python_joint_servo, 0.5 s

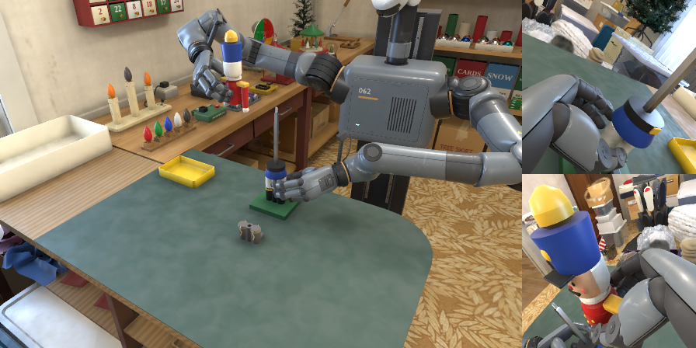R joints 135 127 -109 113 140 -62 30, 473 -331 306, -3 82 -58, 100 3 -1, 42, tips 17 17 124, 26 76 125, 6 76 125, -14 43 56. L joints 67 43 -66 110 -149 28 -54, 489 -186 81, -9 -92 -37, -99 10 -1, 36, tips 17 -20 123, 26 -73 125, 6 -73 124, -13 -40 66. Torso joints 486. Camera 1259 128 604, -77 -38 -51, -43 90 -1
right.servo_j([2.355, 2.210, -1.909, 1.975, 2.452, -1.086, 0.531])
right.gripper.move(0.042)
right.move_thumb(0.017, 0.017, 0.124)
right.move_index(0.026, 0.076, 0.125)
right.move_middle(0.006, 0.076, 0.125)
right.move_ring(-0.014, 0.043, 0.056)
left.servo_j([1.161, 0.759, -1.158, 1.925, -2.606, 0.485, -0.940])
left.gripper.move(0.036)
left.move_thumb(0.017, -0.020, 0.123)
left.move_index(0.026, -0.073, 0.125)
left.move_middle(0.006, -0.073, 0.124)
left.move_ring(-0.013, -0.040, 0.066)
torso.move(0.486)

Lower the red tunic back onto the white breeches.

right.servo_j([2.395, 2.076, -1.885, 1.917, 2.543, -1.113, 0.540])
right.gripper.move(0.027)
right.move_thumb(0.017, 0.031, 0.121)
right.move_index(0.027, 0.071, 0.124)
right.move_middle(0.005, 0.069, 0.123)
right.move_ring(-0.013, 0.043, 0.056)
left.servo_j([1.444, 1.102, -1.350, 2.027, -2.246, 0.282, -1.044])
left.move_thumb(0.017, -0.020, 0.124)
left.move_ring(-0.013, -0.041, 0.066)
